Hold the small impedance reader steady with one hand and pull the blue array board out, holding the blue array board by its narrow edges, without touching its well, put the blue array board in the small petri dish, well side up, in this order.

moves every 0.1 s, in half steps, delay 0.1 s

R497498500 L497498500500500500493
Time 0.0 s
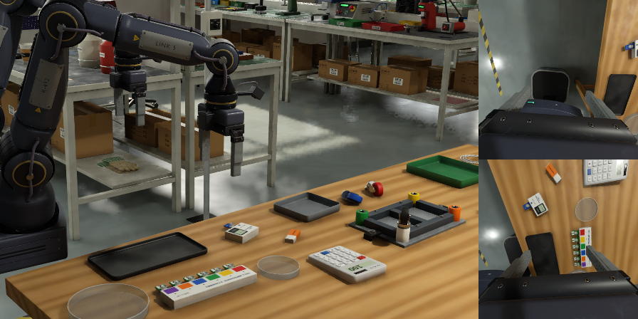C517 R492613602500600500556500417110e416535594 L432608683500600500556500417110e359534705

R501506507502508503500 L509506493498506497500
R509518518505522509493 L529516482497518492479
R519534531507540515500 L555532467494534487500
R528550545509556524488 L577544452492548481467
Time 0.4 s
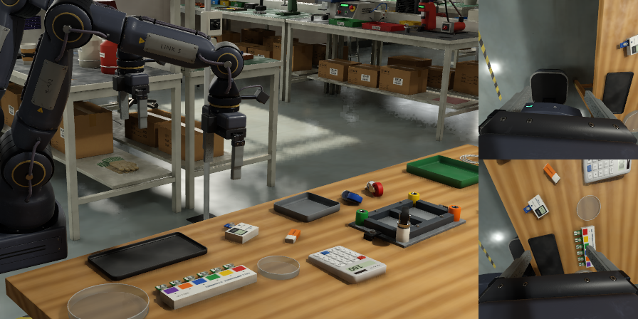C517 R494617606494600504543506410110e423537597 L439612679504600497545496411093e364536705

R531556552507564528500 L591552444491554476500
R531560555505568532493 L600556436492560471481
R531560555503570533500 L603558434495562468500
R529560553501570537496 L605558432497562467483
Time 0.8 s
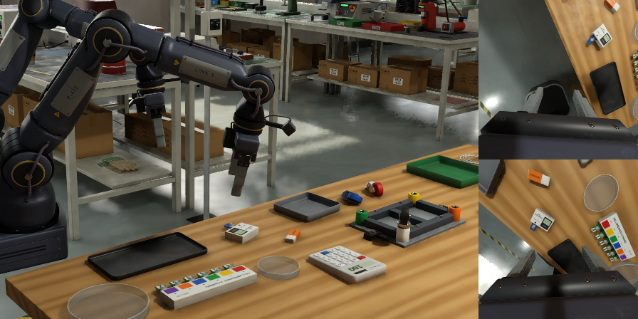C517 R502629617476596515494514401093e441548606 L459623666519597487504487401060e378544703

R526554546497568538500 L602556435500562464500
R519546541494564541500 L595554440502560460486
R514552537495550532500 L582548445505558461500
R513566538496528518500 L569544455507550464500
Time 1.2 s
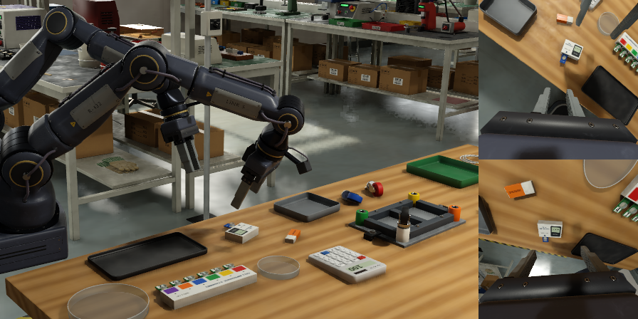C517 R507641625460588526449502414089e456564611 L479635653535591477459492409032e392556701

R505570532498512507500 L560548463505536473500
R496560521 L554558465
R493538508 L542560472
R494514502 L524550481500500497500
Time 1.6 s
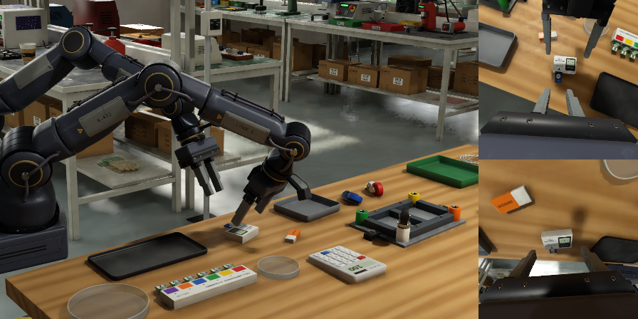C517 R507653630458587527445500417089e460570614 L491647646541587472445499417032e402568697

L508532494
hold
hold
hold
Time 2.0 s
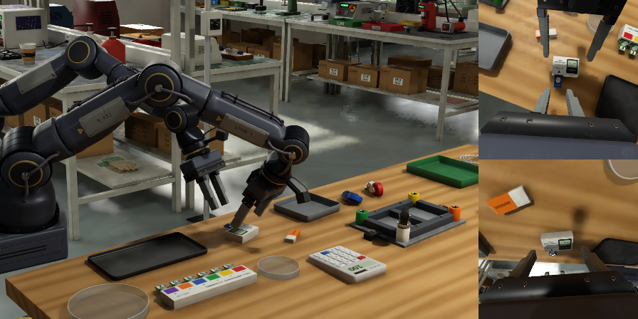C517 R507653630458587527445500417089e460570614 L492651645542587473445500416032e403571696

hold
hold
hold
R496496501 L496496501
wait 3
R491512505500500500495 L506514495
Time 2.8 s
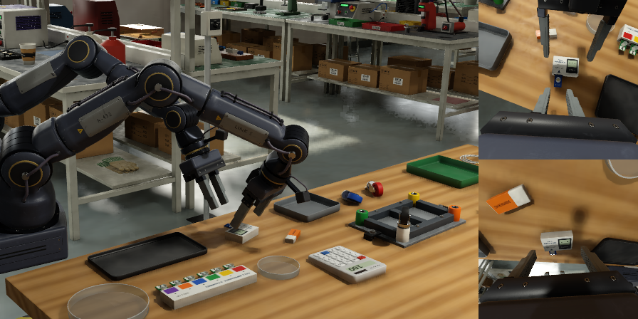C517 R507653630458587527445500417089e460570614 L492651645542587473445500416032e403570696

R485526510500500500492 L514532489
R483532514 L517544486
R486528511 L518540488
R486522508 L514532489
